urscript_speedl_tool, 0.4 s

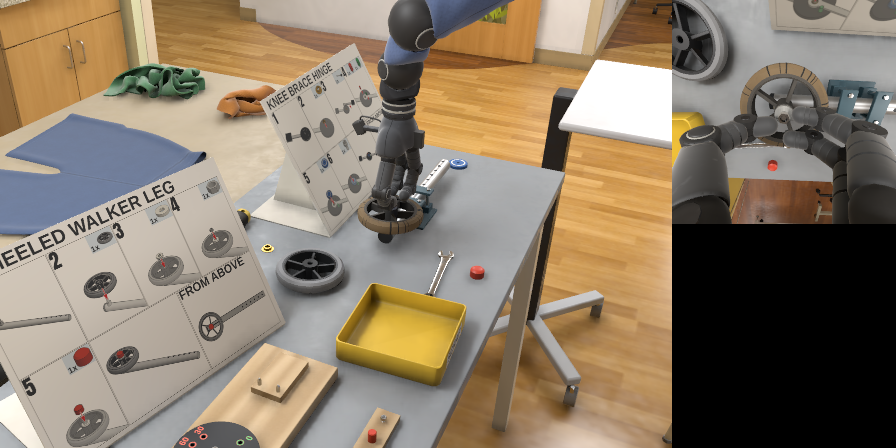R 115 664 1197, 1 100 -1, 45 1 89, 10, tips 0 -19 159, 15 18 161, -15 10 157. Base. Camera 1585, 0 51 86, 100 -1 0

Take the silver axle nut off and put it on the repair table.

speedl(in_tool([0.005, -0.013, 0.001, 0.00, 0.01, 1.83]), a=5)
rq_move(233)
set_thumb([0.000, 0.002, 0.000])
set_index([0.000, -0.001, -0.003])
set_middle([0.000, 0.007, 0.004])
set_base([0.000, 0.000, 0.000])
